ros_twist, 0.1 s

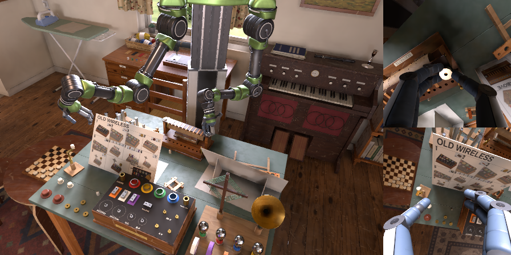R 419 -653 358, -24 17 -96, 11 98 14, 65, tips 0 -42 145, 12 40 146, -12 41 147. L 267 -15 137, -2 -1 -100, 92 39 -3, 13, tips 0 15 143, 12 -15 145, -12 -15 145. Base. Camera 1405 -209 1133, -77 6 -64, 5 100 3

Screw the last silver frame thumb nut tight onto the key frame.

right_twist: {linear: {x: 0.000, y: 0.000, z: 0.000}, angular: {x: 0.00, y: 0.00, z: 0.00}}
right_gripper: {position: 0.066}
right_thumb: {thumb_x: 0.000, thumb_y: 0.000, thumb_z: 0.000}
right_index: {index_x: 0.000, index_y: 0.000, index_z: 0.000}
right_middle: {middle_x: 0.000, middle_y: 0.000, middle_z: 0.000}
left_twist: {linear: {x: 0.006, y: -0.001, z: 0.000}, angular: {x: -0.01, y: 0.01, z: -0.48}}
left_gripper: {position: 0.000}
left_thumb: {thumb_x: 0.000, thumb_y: 0.000, thumb_z: 0.000}
left_index: {index_x: 0.000, index_y: 0.000, index_z: 0.000}
left_middle: {middle_x: 0.000, middle_y: 0.000, middle_z: 0.000}
cmd_vel: {linear: {x: 0.000, y: 0.000}, angular: {z: 0.00}}
